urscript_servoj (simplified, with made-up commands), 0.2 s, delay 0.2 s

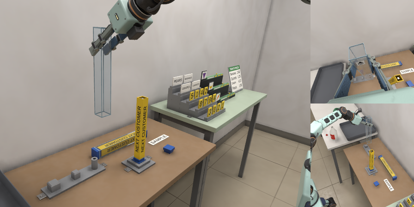R joints -26 21 7 79 133 -42 60, 693 251 461, 79 -5 -60, -6 -100 0, 37. Torso joints 302. Base. Camera 153 728 535, 53 -78 -32, -81 -58 7
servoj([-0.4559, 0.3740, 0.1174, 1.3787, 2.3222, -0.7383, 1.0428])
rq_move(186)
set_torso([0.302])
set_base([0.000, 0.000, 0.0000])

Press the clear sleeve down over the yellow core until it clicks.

servoj([-0.3068, 0.1945, 0.1505, 1.4759, 2.4743, -0.7295, 0.8356])
rq_move(202)
